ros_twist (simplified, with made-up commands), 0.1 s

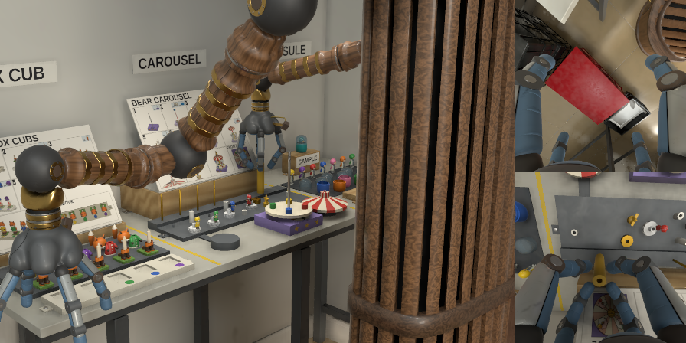R 820 -345 920, 0 0 -100, 63 78 0, 43, tips 0 -33 178, 29 0 177, 0 29 178, -29 0 178. L 249 653 900, 0 0 -100, 0 -100 0, 195, tips 0 110 179, 110 0 179, 0 -110 179, -110 0 179. Base. Camera -886 1140 1487, 73 -63 -25, -65 -76 0

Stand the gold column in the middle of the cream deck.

right_twist: {linear: {x: 0.002, y: -0.002, z: -0.005}, angular: {x: 0.00, y: 0.00, z: 0.00}}
right_gripper: {position: 0.046}
right_thumb: {thumb_x: 0.000, thumb_y: 0.000, thumb_z: 0.000}
right_index: {index_x: 0.000, index_y: 0.000, index_z: 0.010}
right_middle: {middle_x: 0.000, middle_y: 0.000, middle_z: 0.000}
right_ring: {ring_x: 0.000, ring_y: 0.000, ring_z: 0.000}
left_twist: {linear: {x: 0.000, y: 0.000, z: 0.000}, angular: {x: 0.00, y: 0.00, z: 0.00}}
left_gripper: {position: 0.195}
left_thumb: {thumb_x: 0.000, thumb_y: 0.000, thumb_z: 0.000}
left_index: {index_x: 0.000, index_y: 0.000, index_z: 0.000}
left_middle: {middle_x: 0.000, middle_y: 0.000, middle_z: 0.000}
left_ring: {ring_x: 0.000, ring_y: 0.000, ring_z: 0.000}
cmd_vel: {linear: {x: 0.000, y: 0.000}, angular: {z: 0.00}}
